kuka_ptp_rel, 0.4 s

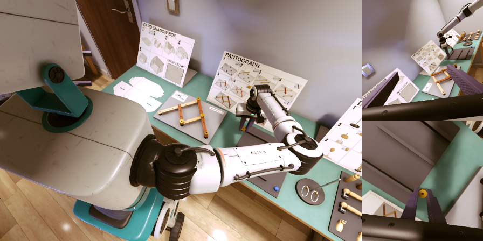R joints 69 62 -86 82 82 -74 12, 477 -424 70, 0 0 -100, -15 99 0, 21. L joints -20 42 47 131 -59 73 -62, 355 250 393, 49 -85 -19, -85 -42 -32, 128. Torso joints 397. Base. Camera -57 -305 835, 52 22 -82, 32 -95 -4

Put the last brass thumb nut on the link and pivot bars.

R: PTP_REL {A1 1.71, A2 -4.65, A3 -0.81, A4 3.90, A5 -1.48, A6 -1.83, A7 -19.23}
R: GRIP(13.2)
L: PTP_REL {A1 0.04, A2 0.10, A3 0.09, A4 0.05, A5 0.06, A6 -0.03, A7 0.15}
SET_torso({t1 -0.8})
